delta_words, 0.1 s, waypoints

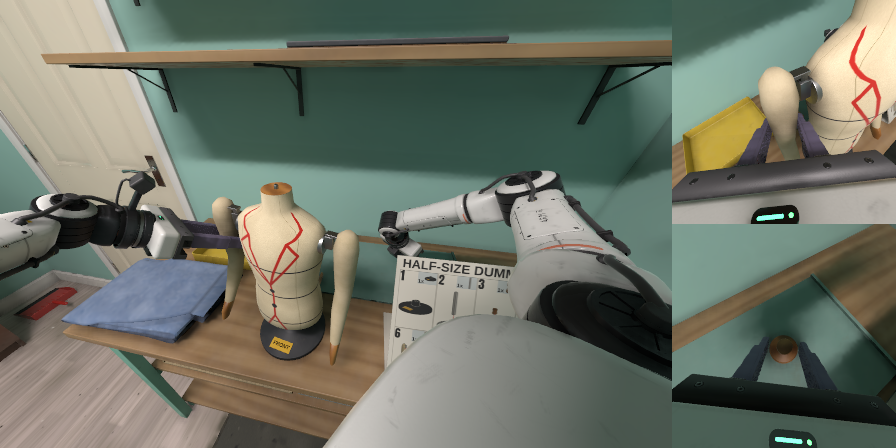R 269 555 603, 45 83 33, 58 0 -81, 56. L -236 314 421, 55 57 62, 73 4 -69, 44. Base. Head -47 33. Camera 595, 0 55 84, 100 0 0

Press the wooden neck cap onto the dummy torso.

R right 1 up 1 ccw 1 L down 6 tipaway 0 close 10 B500500500 E502501
